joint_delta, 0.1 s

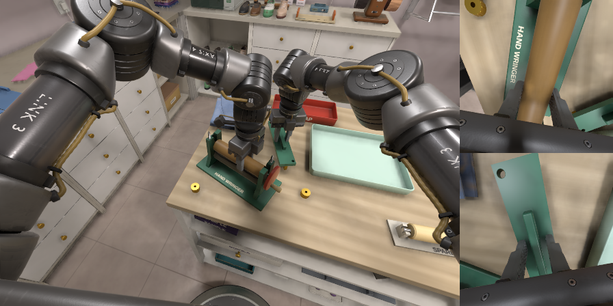R joints 96 -3 -129 43 -64 32 -48, 673 -130 56, 0 0 -100, 16 -99 0, 31. L joints 107 -4 -118 87 -61 18 59, 515 0 97, 0 0 -100, 84 -55 0, 40. Torso joints 737. Base. Camera 128 8 589, 65 7 -76, 10 -99 0

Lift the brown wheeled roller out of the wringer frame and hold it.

R500500499499500501499500 L500500500499500500500491
